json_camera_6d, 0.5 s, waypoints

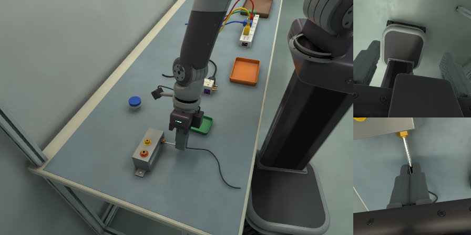R 14 74 651, -8 83 56, 36 -50 79, 5. L 466 218 407, 3 67 74, -99 -10 13, 94. Camera 1420, -3 -67 -74
{"right": {"position": [0.014, 0.074, 0.651], "rotation": [-0.931, -0.260, 0.258, 0.358, -0.500, 0.789], "gripper": 0.005}, "left": {"position": [0.466, 0.218, 0.407], "rotation": [-0.157, 0.738, -0.656, -0.987, -0.097, 0.128], "gripper": 0.094}}

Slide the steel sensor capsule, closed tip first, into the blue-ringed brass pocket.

{"right": {"position": [0.010, 0.073, 0.651], "rotation": [-0.930, -0.262, 0.257, 0.359, -0.500, 0.788], "gripper": 0.000}, "left": {"position": [0.467, 0.218, 0.407], "rotation": [-0.157, 0.737, -0.657, -0.987, -0.097, 0.126], "gripper": 0.094}}
